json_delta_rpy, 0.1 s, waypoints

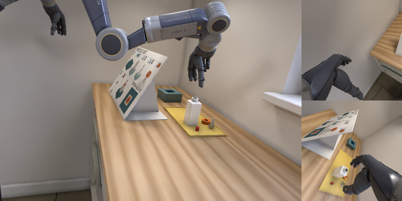R 393 -535 1041, 12 -14 -98, 80 59 1, 70, tips 15 5 125, 24 89 125, 6 90 125, -10 40 66, -21 39 60. L 388 197 1131, 0 0 -100, -91 -42 0, 96, tips 15 12 123, 21 -106 124, 4 -106 125, -13 -107 122, -28 -104 102. Base. Camera -359 -739 1184, 85 43 -30, 48 -87 12

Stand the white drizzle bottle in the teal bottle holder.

{"right": {"position": {"x": -1.9, "y": 0.4, "z": 1.1}, "rotation": {"roll": 0.0, "pitch": -0.2, "yaw": 0.0}, "thumb": {"thumb_x": 0.1, "thumb_y": 0.5, "thumb_z": -0.1}, "index": {"index_x": 0.0, "index_y": -0.3, "index_z": 0.0}, "middle": {"middle_x": 0.0, "middle_y": -0.4, "middle_z": 0.0}, "ring": {"ring_x": -0.1, "ring_y": 0.4, "ring_z": -0.1}, "little": {"little_x": -0.3, "little_y": 0.0, "little_z": -0.2}}, "left": {"position": {"x": -0.8, "y": 0.2, "z": 0.2}, "rotation": {"roll": -0.1, "pitch": -0.1, "yaw": 0.0}}, "base": {"forward": 18.9, "left": -15.7, "turn_left": 3.6}}
